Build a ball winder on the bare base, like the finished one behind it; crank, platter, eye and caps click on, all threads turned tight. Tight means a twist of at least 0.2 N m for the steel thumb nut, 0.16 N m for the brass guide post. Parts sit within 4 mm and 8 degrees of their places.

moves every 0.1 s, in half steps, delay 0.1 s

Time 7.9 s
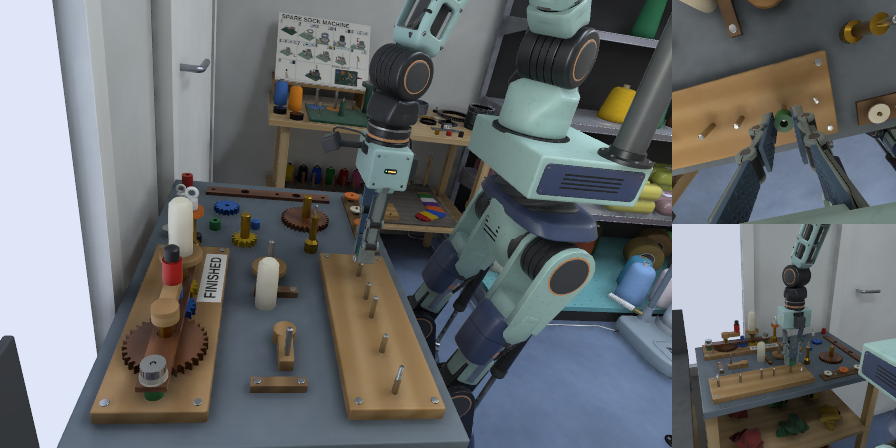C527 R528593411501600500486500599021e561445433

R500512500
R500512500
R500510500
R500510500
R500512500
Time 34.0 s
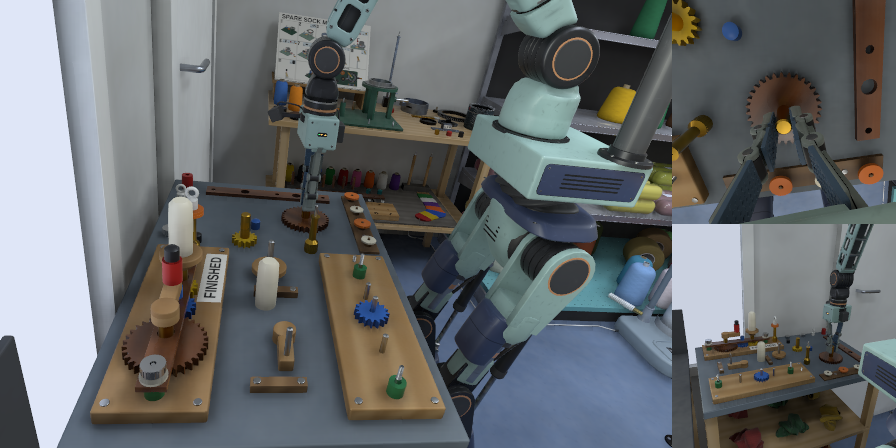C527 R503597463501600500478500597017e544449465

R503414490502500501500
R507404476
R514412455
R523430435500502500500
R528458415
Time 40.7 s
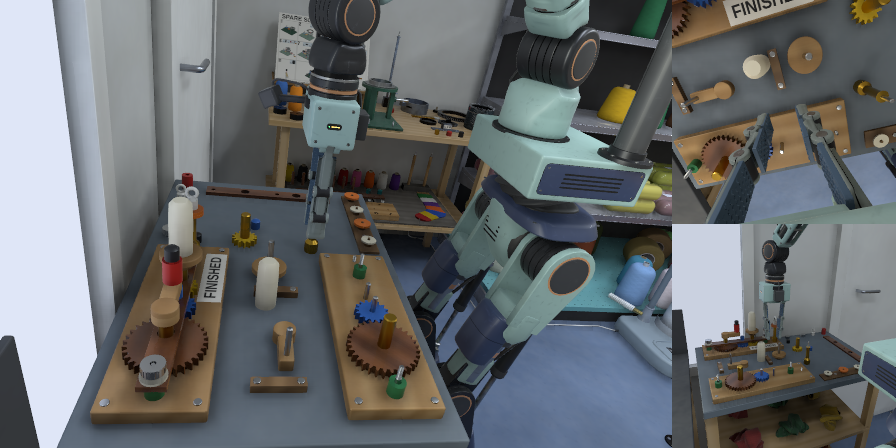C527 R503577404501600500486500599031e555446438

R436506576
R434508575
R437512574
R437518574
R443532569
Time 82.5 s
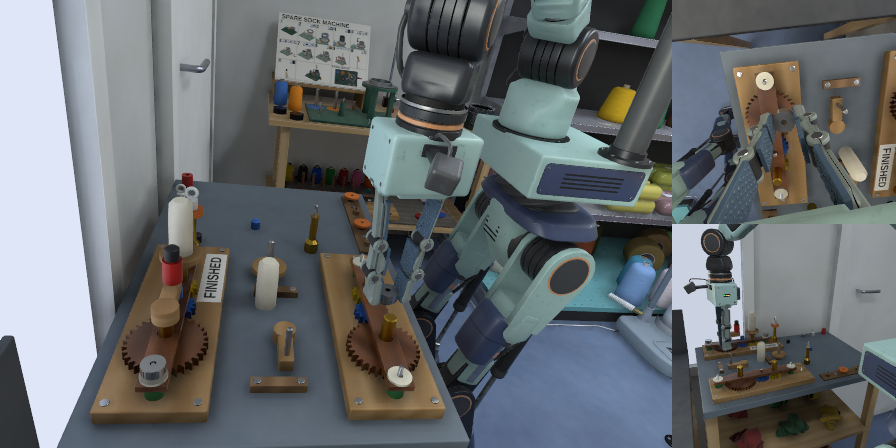C527 R532575353500600501405501470025e563456416

R521564480
R508550493498500499500
R501526498
R500506500
hold
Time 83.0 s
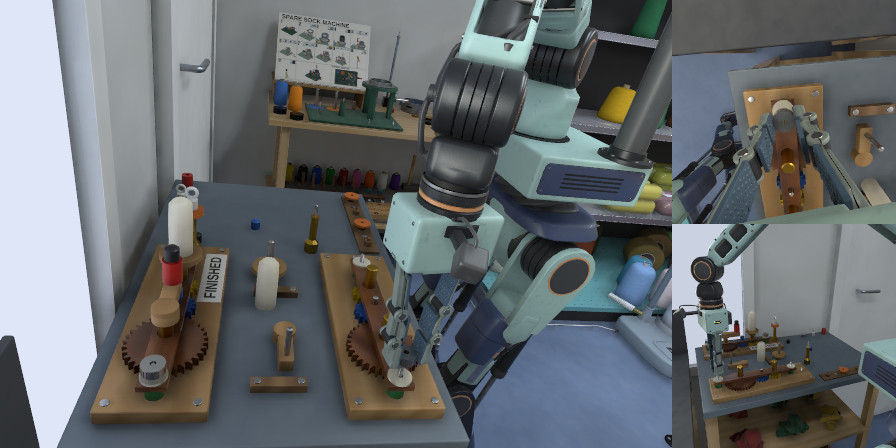C527 R536588349501600501405501469025e562462411

hold
hold
R499502502
R499504502
R499508502
R500510500
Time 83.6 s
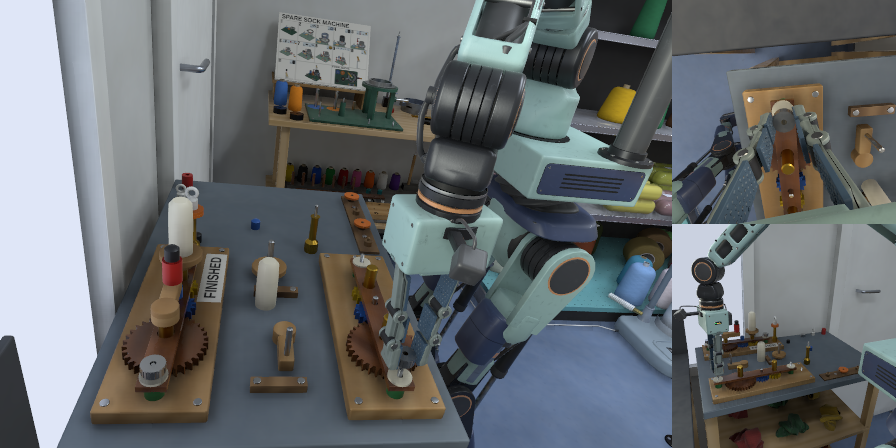C527 R536589349501600500405501469025e562463411

R500510500
R500510500
R500510500
R500510500
R500510500
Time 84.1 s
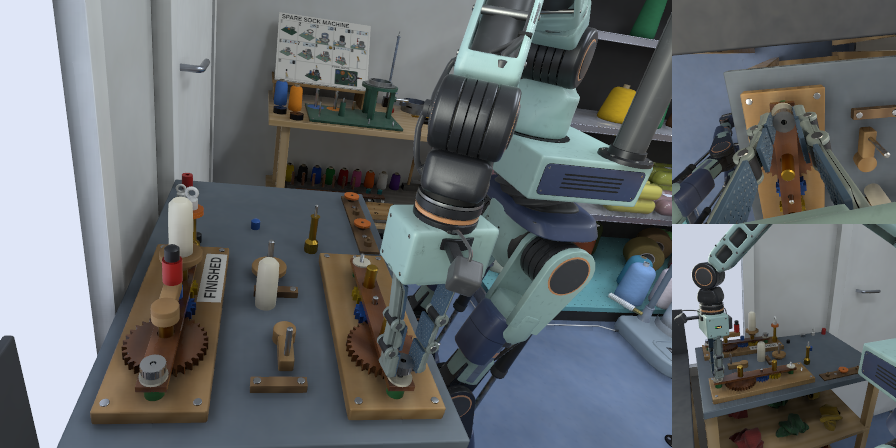C527 R536592349501600501405501469025e561464410

R500508500
hold
R498504499
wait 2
R500504500499542502500
R500504500500584500500
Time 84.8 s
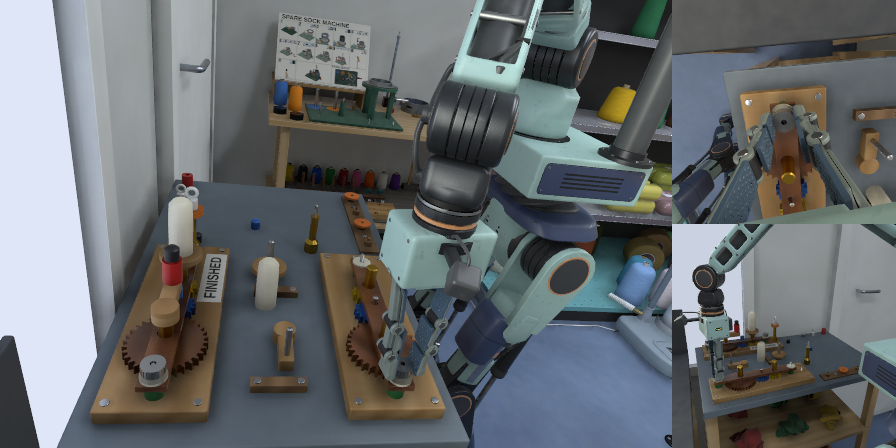C527 R536593349501600500404501473025e562465409

R500504500500598500500e536500477
R500504500502600501500
R501504498502602501500
R501504498500600500500
R500504500500600500500
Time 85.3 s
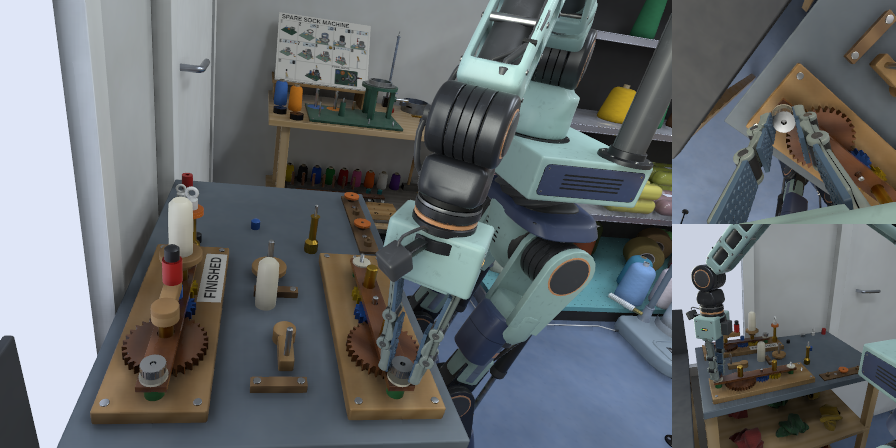C527 R536593349501600501421500561025e571464404

R501504498500600500500
R501504498500602500500
R501504498500600500500
R501504498500602500500
R503504499502600501500
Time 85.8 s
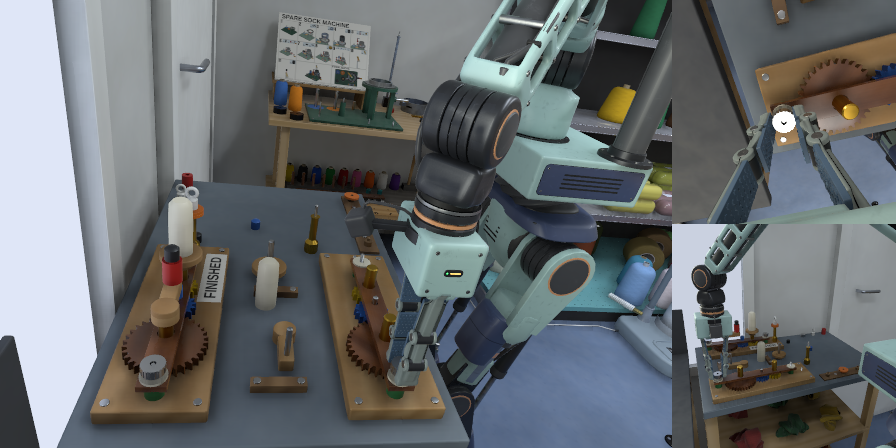C527 R536593349501600500503500600025e578466400

R503504499502600501500
R503504499500600500500
R503504499500598500500
R503504499500602500500
R503504499500600500500
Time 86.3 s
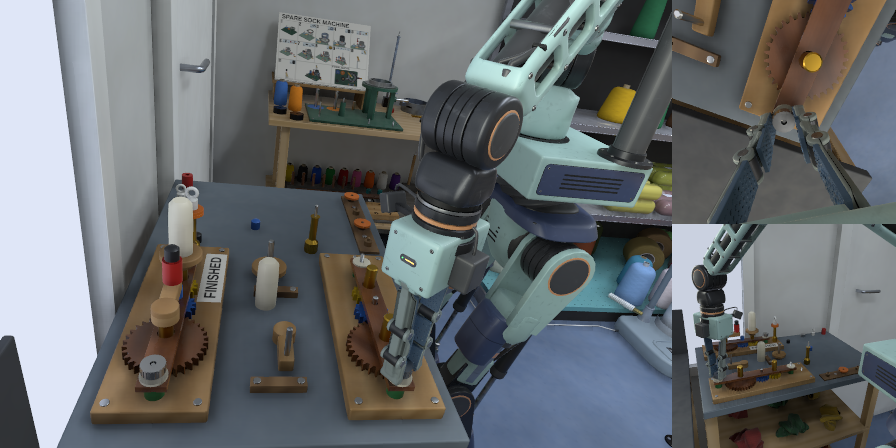C527 R536593349501600500583499556025e586468395

R503504499502594501510
R503504499502558501500
R503504499500522500500
hold
R500498500500492500500
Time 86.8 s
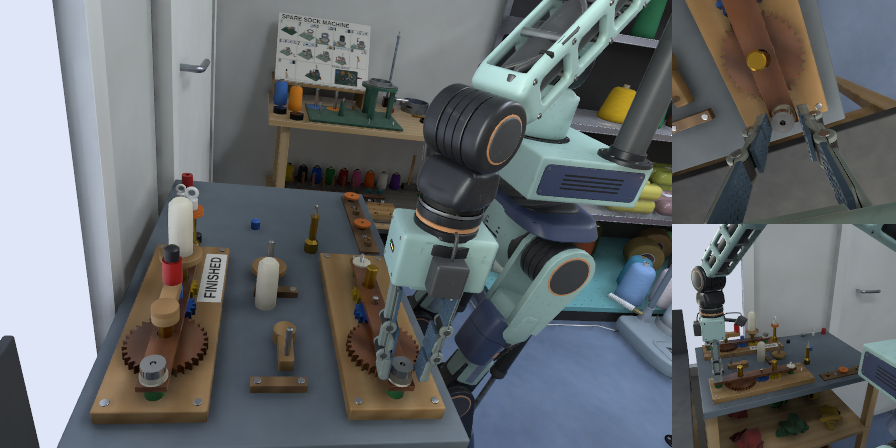C527 R536594349500600501600500504035e590470393

R500500500500452500500e494496503
R500500500500412500500
R500500500500394500500
R500500500500392500500
R500498500500392500500
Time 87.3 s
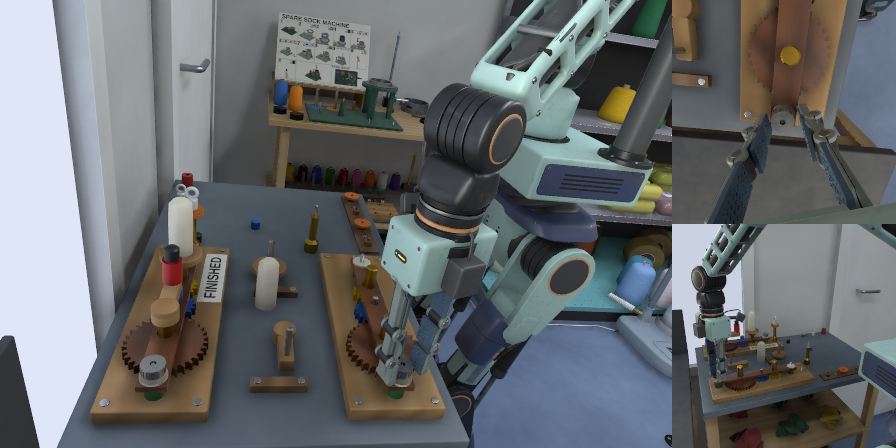C527 R536594349500600501576500565035e584467396

R498498499500392500500
R498500499501390498500
R500500500501390498500
R500500500500392500500
R500500500500392500500
